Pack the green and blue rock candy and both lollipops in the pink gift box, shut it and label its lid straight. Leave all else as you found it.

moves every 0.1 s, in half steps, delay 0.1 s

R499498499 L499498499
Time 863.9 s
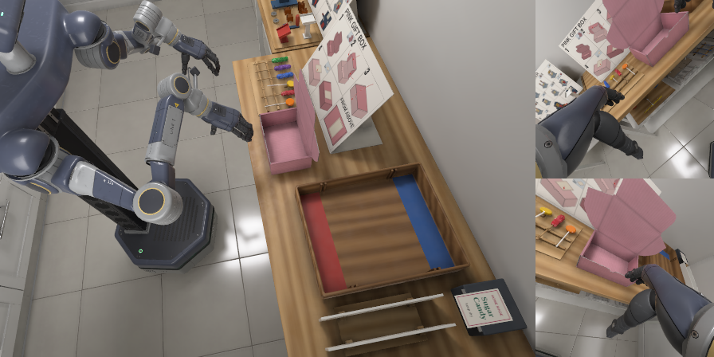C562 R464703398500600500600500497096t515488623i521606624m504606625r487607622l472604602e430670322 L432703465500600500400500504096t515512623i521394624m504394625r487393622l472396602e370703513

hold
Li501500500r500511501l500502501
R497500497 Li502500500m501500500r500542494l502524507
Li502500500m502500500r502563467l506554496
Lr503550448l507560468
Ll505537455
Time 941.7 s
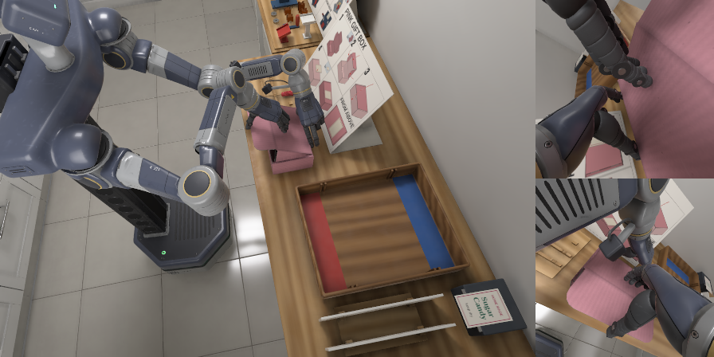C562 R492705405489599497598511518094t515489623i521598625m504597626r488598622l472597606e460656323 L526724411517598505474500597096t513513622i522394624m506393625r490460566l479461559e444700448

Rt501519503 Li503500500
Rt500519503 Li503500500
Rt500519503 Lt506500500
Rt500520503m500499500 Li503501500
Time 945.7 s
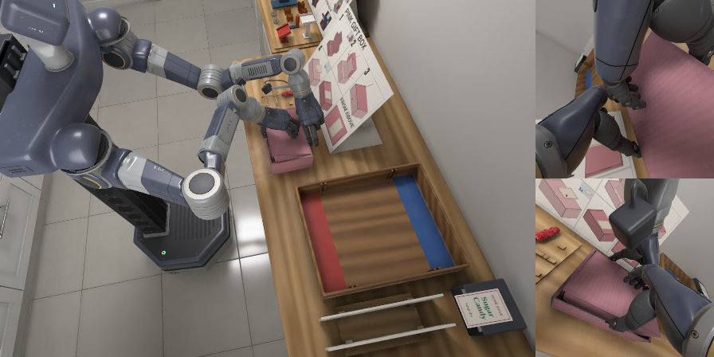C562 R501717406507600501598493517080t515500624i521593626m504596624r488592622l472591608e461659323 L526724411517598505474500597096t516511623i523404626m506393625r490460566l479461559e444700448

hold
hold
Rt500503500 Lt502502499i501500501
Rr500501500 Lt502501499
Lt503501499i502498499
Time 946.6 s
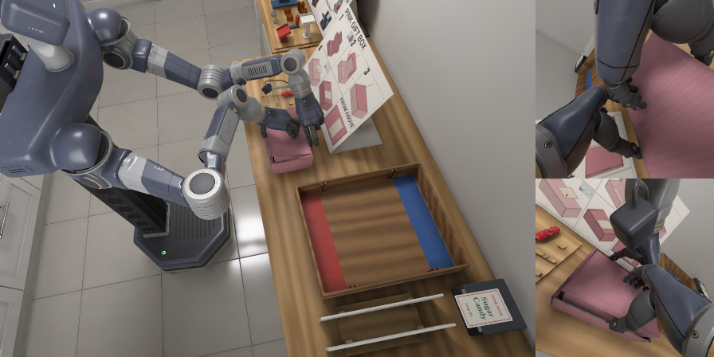C562 R501717406506600500598494517081t515499624i521593626m504596624r487594622l472591608e461659323 L526723411517598505474500597096t517512622i523402627m506393625r490460566l479461559e444700448

Li502492497
Lt502498501i502492497
Lt500498500i502491496
Lt498498500
Lt502499500i502491496
Lt501501501i502491497
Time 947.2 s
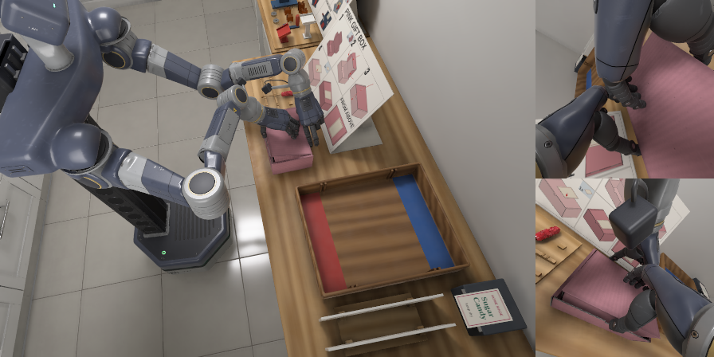C562 R501717406506600500598494517081t515499624i520593626m503596624r487595622l472591608e461659323 L526724411517598505474500597096t516508622i524397625m506393625r490460566l479461559e444700449

Lt497503500
Lt500504500i502493497
R496506499500500503500m501499501r500501500 Lt502504500
R486496497501500496500t500502501i500501500m501500501r500502500l500502500
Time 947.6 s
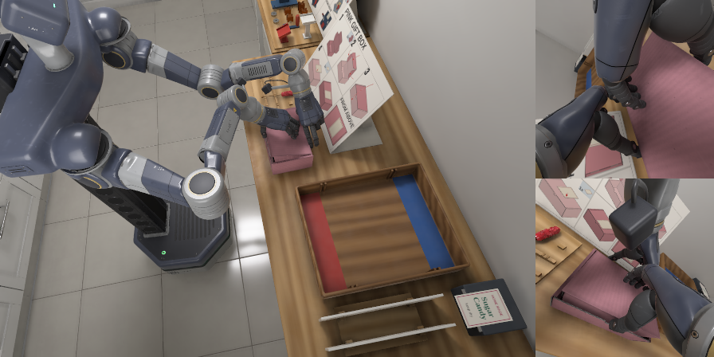C562 R501717406506600501598494517081t515499624i521593626m504596624r487595622l472591608e461659323 L526724411517598505474500597096t516512623i524392624m506393625r490460566l479461559e444700448

R473484495502500490500t500500501i500503500m500501501r500502500l500505498 Li502496498
R456472492500500492500t500497500i500503500r500502500l500506498 Lt499500500i501497499
R441468490e495482489 Li499500500
R435472490m500501500e495478489 Lt498499500i499502501
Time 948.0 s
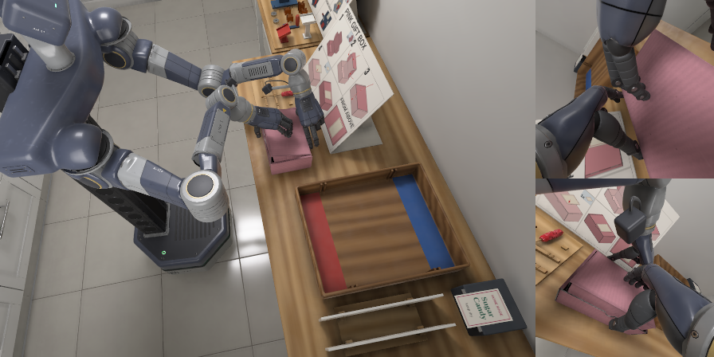C562 R493712405512599501598488517085t515497624i521597625m504597625r487597622l472597606e460657321 L526724411517598505474500597096t516513623i525391623m506393625r490460566l479461559e444700448

R438482490500500503500e494482491 Li499503501
R455506494
R473528495
R484538498
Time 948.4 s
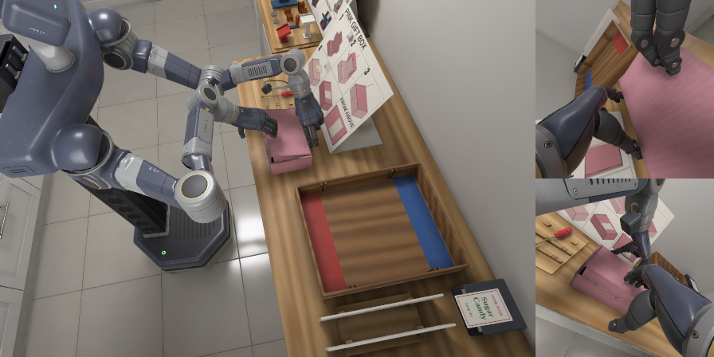C562 R483713403511599501598489517086t515497624i521597625m504597625r487597622l472598606e459656320 L526724411517598505474500597096t515512623i524394624m506393625r490460566l479461559e444701448

R489536500
R492532500
R494528500
R494518500m500498500
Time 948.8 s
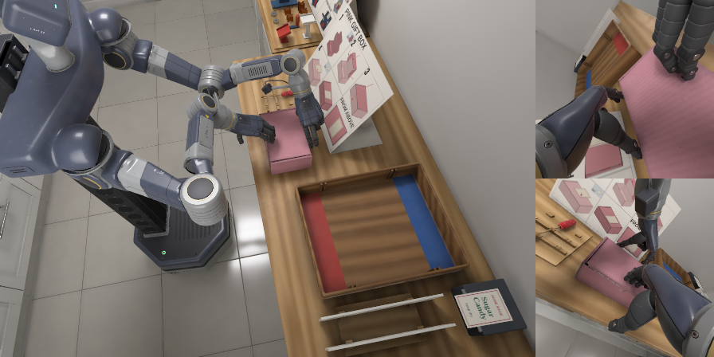C562 R481721403511599501598489517087t515497624i521597625m504599625r487597622l472598606e460661320 L526724411517598505474500597096t515512623i524394624m506393625r490460566l479461559e444701448

hold
hold
Rm501497500
hold
Rm501496501
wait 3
Rm500496500
R496496501 L499492501
R494476500e499482496 L504472501
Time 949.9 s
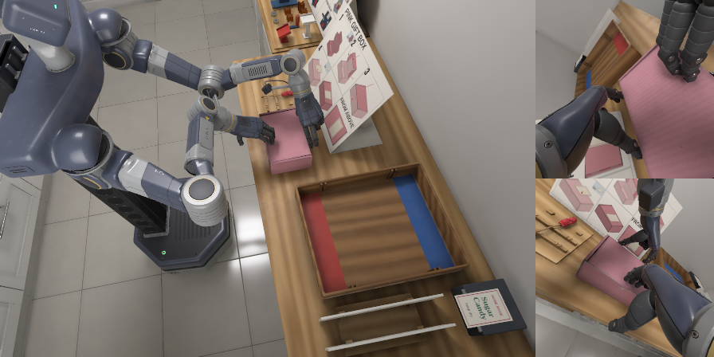C562 R481721403511599501598489517086t515497624i521597625m504598625r487597622l472598606e460661320 L526724411517598505474500597096t515512623i524394624m506393625r490460566l479461559e444700448

R493454496501500499500t500495500i500505500m500504501r500506500l500504498e494470491 L508450506
R497442483500502492500t500491499i500506499m500511500r500508500l500507496e490468479 L501432516
R505440468500504483500i500507499r500508499e484470469 L488428528
R516442448502506470500e473470451 L472424543
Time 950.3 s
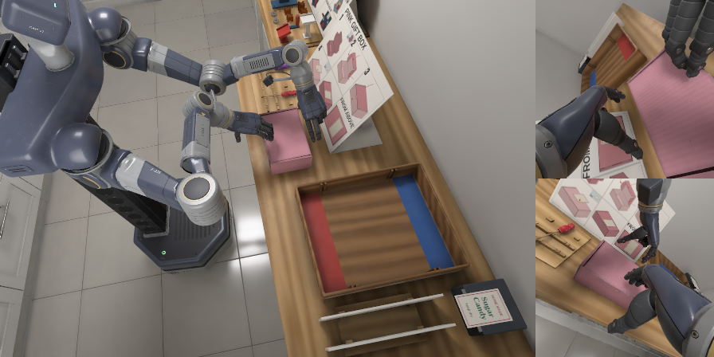C562 R481711400515599502597485516096t515490623i521602625m504603626r487604622l472603603e458654316 L527712414517598505474500597096t515512623i524394624m506393625r490460566l479461559e448693450

R524448433505508462500l500501500e463478441 L457428556
R525450428505510459500m500501500l500499501e460482438 L449432563499498501500
R525452428504510460500l500500501e457486441 L441438563499496504500t500491501i500510501m500506500
R525454431504508460500e453490443 L431452561499492504500t500485501i500516501m500513500
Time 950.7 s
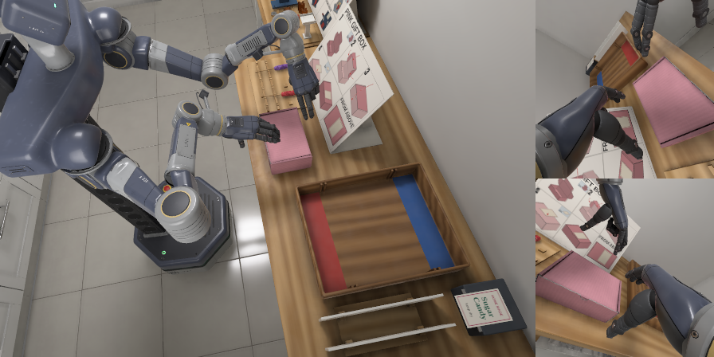C562 R488699385543590503590457509096t515488623i521606624m504606625r487607621l472604602e449649303 L518697426517598504473500596096t515512623i524395624m506394625r490460566l479461559e447694456

R524458438503508463500e457494450 L424464559498488507500i500514500m500513500
R516468454502506473500e468504464 L416478556496484510500i500512500m500512500e481528546
R510480470500504483500e481518474 L409490552496480510500t500493500i500513500m500512500e469530583
R503492489500502492500e492518489 L407498551496478513500t500497498i500513500m500512500e457526605
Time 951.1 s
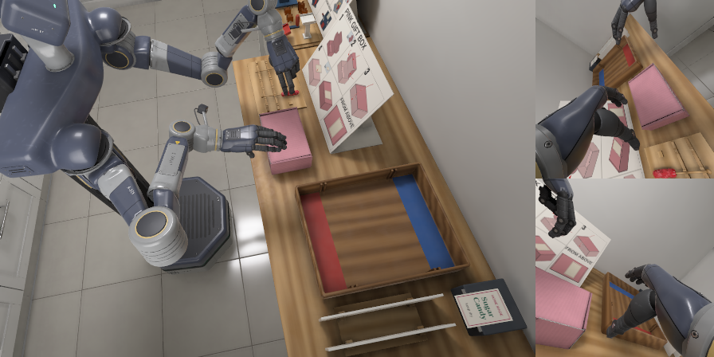C562 R493691373563578502578437504096t515488623i521606624m504606625r487607621l472603603e441650294 L501690438513599504463501593069t515495627i524414625m506410625r490460566l479461559e442700468

L406502549494478514500t500498498i500512500m500512500e449518608
L406502546496478513500t500491500i500511500m500512500e443512599
R499498501 L412502541494480511500t500488500i500504500m500512500e445508584
L434502530496484510500t500488500i500504500m500505500e455504560
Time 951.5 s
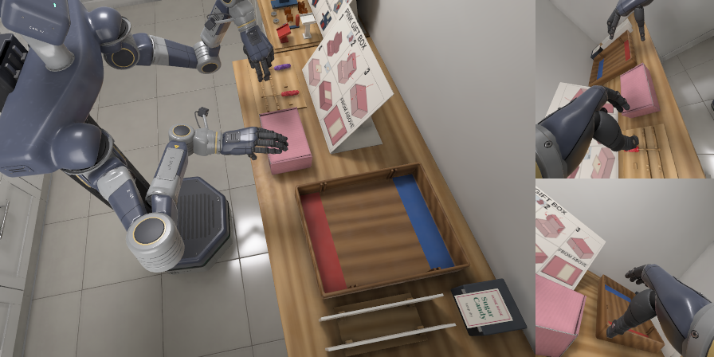C562 R494690372564576502576436503096t515488623i521606624m504606625r487607621l472603603e441651294 L480690449505600502448500585046t515488624i524430625m506426625r490460566l479461559e431704489

L457500519497490508500t500489500m500504500e470500538
L480500508t500495499i500504499m500503499e487498518
Lt501500500i500501500m500501500
Lt500497500i500501500m500501500
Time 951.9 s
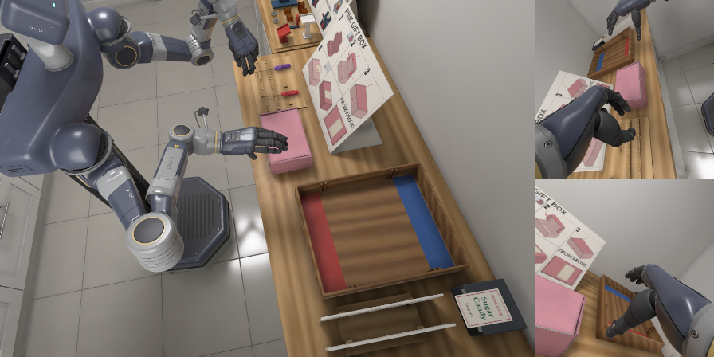C562 R494690372564576502576436503096t515488623i521606624m504606625r487607621l472603603e441651294 L473690452500600500443500582030t515477624i524433625m506432625r490460566l479461559e427704494

Lt501483497i499507499m500507498r500499498l500500498
Lt500499500i500499500m501500500r500499500l500501500
Ri499500500m500491500r500496501 Lt501490498i499503499m500504499r500500499l500500499
Ri497500500m500465493r500475500l501489504 L497498500t502483494i499507498m500507497r500500497l500500498
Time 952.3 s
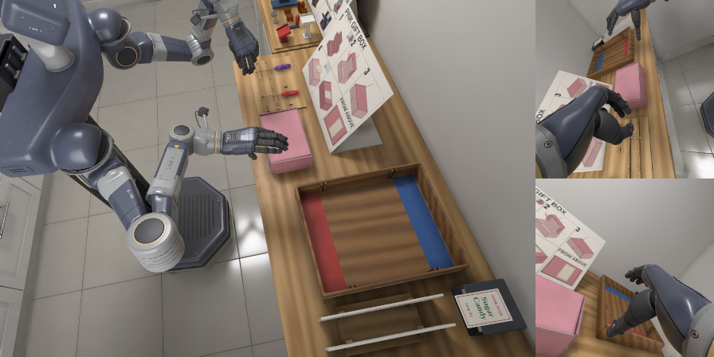C562 R494690372564576502576436503096t515488623i521606624m504606625r487607621l472603603e441651294 L473690452500600500443500582021t516470623i523435625m507434624r490459565l479461559e427703494

Ri496500500m501445471r501442480l504458503 Lt503473489i498513496m499512495r500500497l501500497
Ri496499500m502452454r503441454l507439479 Lt502481492r500500497l501499497
Rr503464451l505453453 Lt501492497i500504499m500504499r500500497l501499498
Rr502491470l503482456 Lt501495498i500504498m500501500l501499498
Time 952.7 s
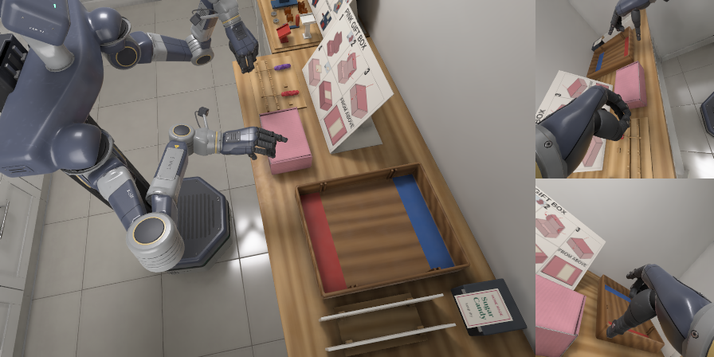C562 R494690372564576502576436503073t515488623i516605624m506546588r489542588l478546595e441651294 L473690452500600500443500582000t517451617i522443623m506445620r490460562l479460556e427703494

Rm500498493l500499480 Lr500499497l500500498
Rm500499495l500501494 Ll500500498
Rm500500496r500501495l500500497 Lt498521507i501493503m500491505r500500502l500501502
Lt498525507i501489503m501487505r500501507l500501506
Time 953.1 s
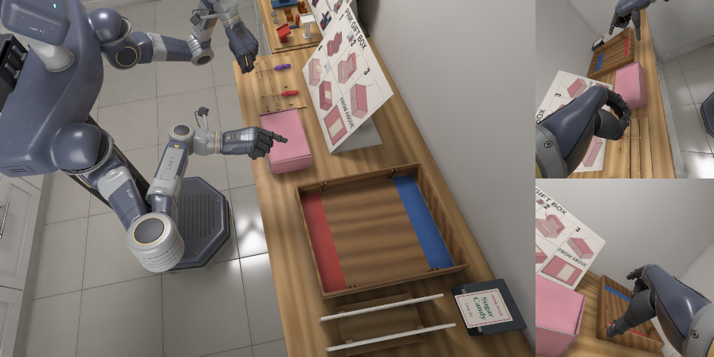C562 R494690372564576502576436503072t515488623i516605624m506543575r490540570l479539562e441651294 L473690452500600500443500582000t517451617i523442622m506444621r490459559l479460553e427703494

Rr500500498
Rr500500499e500512494 Lt499509502i500496501
Re500532492 Li500499500
Re500550492
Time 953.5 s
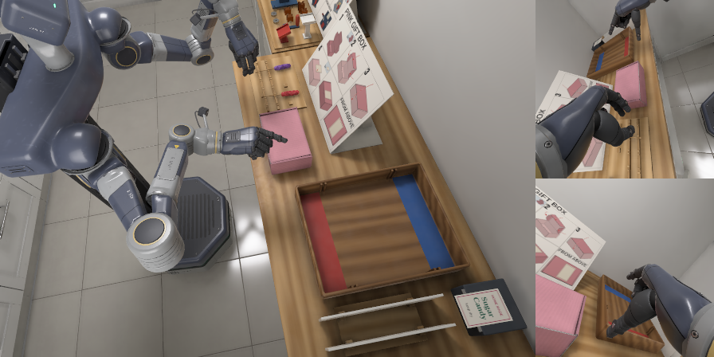C562 R494690372564576502576436503072t515488623i516605624m506544574r490540566l479539560e441654293 L473690452500600500443500582028t515474624i524432626m507432626r490460566l478461559e427703494

Re499544493
hold
hold
hold
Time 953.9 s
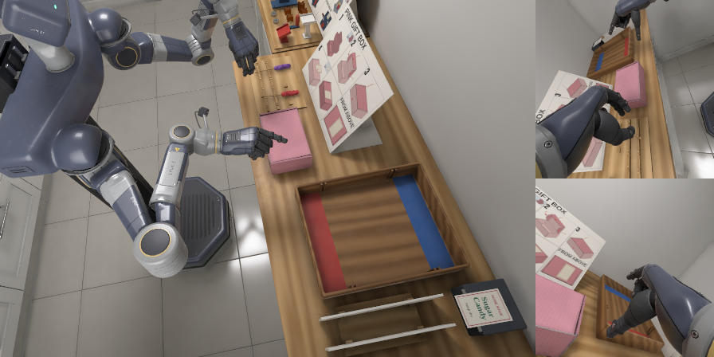C562 R494690372564576502576436503072t515488623i516605624m506544574r490540566l479539560e440660292 L473690452500600500443500582028t515475625i524432625m507432626r490460566l478461559e427703494

hold
B501498500
B504492502
B509482504
